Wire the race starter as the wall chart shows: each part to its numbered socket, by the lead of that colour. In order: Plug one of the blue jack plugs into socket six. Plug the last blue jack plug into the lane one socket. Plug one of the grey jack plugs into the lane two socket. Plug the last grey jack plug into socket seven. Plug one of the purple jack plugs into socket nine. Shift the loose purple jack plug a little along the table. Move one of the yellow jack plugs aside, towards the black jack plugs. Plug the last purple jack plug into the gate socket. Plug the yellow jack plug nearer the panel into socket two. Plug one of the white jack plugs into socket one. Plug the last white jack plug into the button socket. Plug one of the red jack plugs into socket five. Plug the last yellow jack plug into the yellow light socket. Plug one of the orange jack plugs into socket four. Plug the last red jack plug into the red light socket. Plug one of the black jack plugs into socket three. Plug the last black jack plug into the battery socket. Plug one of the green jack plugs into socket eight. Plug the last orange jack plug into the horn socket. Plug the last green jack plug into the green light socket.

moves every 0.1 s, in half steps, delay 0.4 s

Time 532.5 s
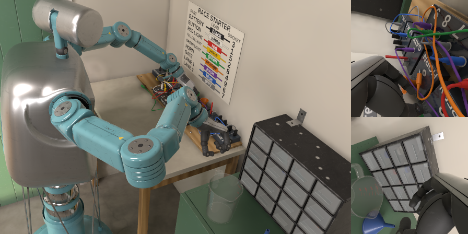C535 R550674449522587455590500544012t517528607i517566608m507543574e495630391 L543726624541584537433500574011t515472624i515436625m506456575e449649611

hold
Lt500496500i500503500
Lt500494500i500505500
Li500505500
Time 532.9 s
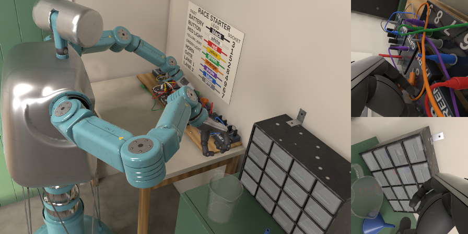C535 R550674449522587455590500544012t517528607i517566608m507543574e495630391 L543730625541583537433500574011t515472624i515436625m506456575e449653611

Lt500495500i500506500
Lt500495500i500506500
Lt500495500i501506500
Lt500495500i501506500
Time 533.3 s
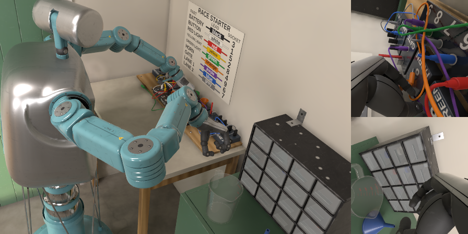C535 R550674449522587455590500544012t517528607i517566608m507543574e495630391 L543730625541583537433500574005t515468624i515439626m506456575e449653611

Lt500495500i501506499
Lt500495500i501506498
Lt500494500
Lt500493499
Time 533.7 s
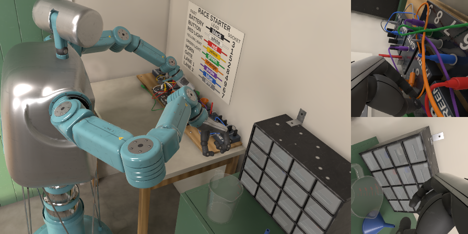C535 R550674449522587455590500544012t517528607i517566608m507543574e495630391 L543730625541583537433500574000t515462625i516446626m506456575e449653611

Lt500495499i500502500
Lt501493497i501507498m500500498
Lt502488495i502513496m500500497
Lt502485494i503516494m500500497
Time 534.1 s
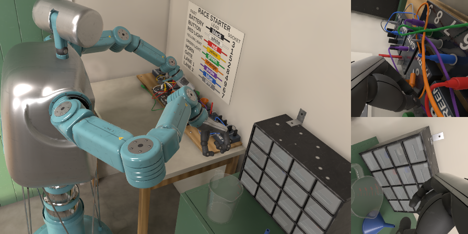C535 R550674449522587455590500544012t517528607i517566608m507543574e495630391 L543730625541583537433500574000t515459626i517448626m506456575e449653611

Lm500500497
Lm500500497
L500496500m500500497
L499490498500502500500m500500497
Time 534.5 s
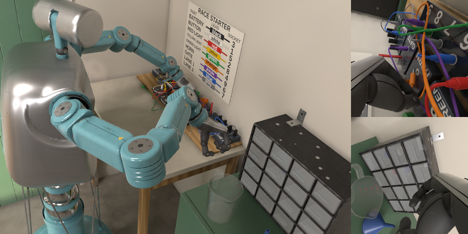C535 R550674449522587455590500544012t517528607i517566608m507543574e495630391 L543730625541583537433500574000t515457625i517448626m506456572e449653611

L498478497500504500500m500500497
L498466497500506500500m500500497
L498454497502508499500m500500497
L497446495502510499500t502489496i500511496
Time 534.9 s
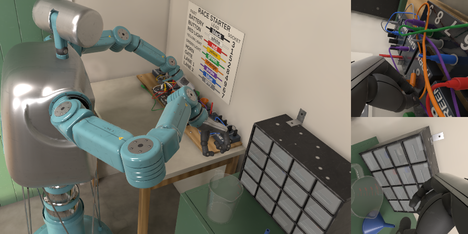C535 R550674449522587455590500544012t517528607i517566608m507543574e495630391 L543729625541583537433500574000t515457625i519449626m506456569e449652611

L493444490500514500500m500499499e482472516
L493446485500520500500t501490496i500511496
L491448479500526500500t501493498i500507498m500499499
L491450475500530500500t501497498i501502499m500500502
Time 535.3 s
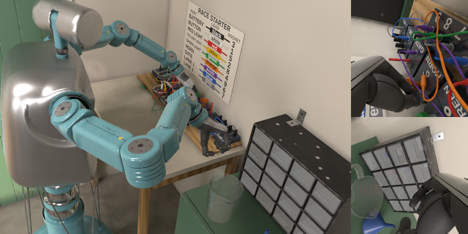C535 R550674449522587455590500544012t517528607i517566608m507543574e495630391 L542721624543583535437500578000t515457625i518449626m506456565e448647613

L491454472499532498500t501497499m500501504
L491456475499530498500t501498499i501500500m500501506
L492466481500524500500t501498499i500498500m500501506
L496478486500516500500m500500505
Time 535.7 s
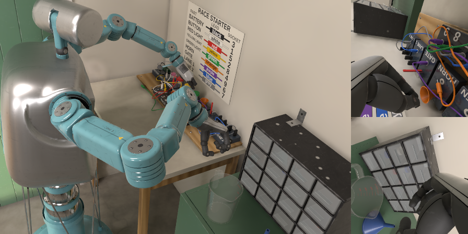C535 R550674449522587455590500544012t517528607i517566608m507543574e495630391 L541709620549583528450500587000t514459625i517449625m506455564e444641616

L500490493500508500500
Lt500496499i500499500m500500502
L500500500
hold
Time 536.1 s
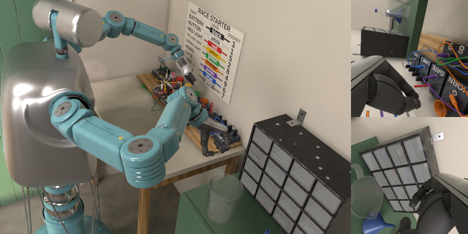C535 R550674449522587455590500544012t517528607i517566608m507543574e495630391 L539701614554582518469500595000t515461625i518450625m506457571e443638616

hold
hold
Lt501497499i500498500
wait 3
Lt500496499
hold
hold
Lt500497499
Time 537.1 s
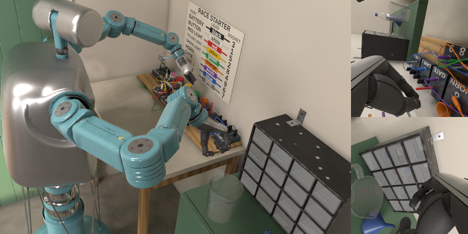C535 R550674449522587455590500544012t517528607i517566608m507543574e495630391 L539700614554582517471500596000t514461625i518450625m506457573e443638616

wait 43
Li500497500
hold
hold
Li500498500m500500499
hold
hold
hold
hold
hold
hold
hold
hold
hold
hold
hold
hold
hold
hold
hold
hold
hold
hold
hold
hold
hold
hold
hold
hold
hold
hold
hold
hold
L503512498500494500500
L508526495501488497500
L513542491502480496500
L516554492502474496500
L517558489501472494500
L518560491503472493500
L521558496502478496500
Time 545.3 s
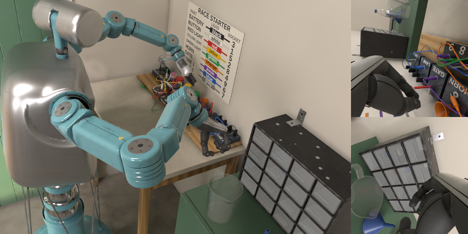C535 R550674449522587455590500544012t517528607i517566608m507543574e495630391 L540703613554582519467500594000t514461625i518450625m506457573e443638616

L523554502501486497500
L524546508501492497500
L521540510
L516528506
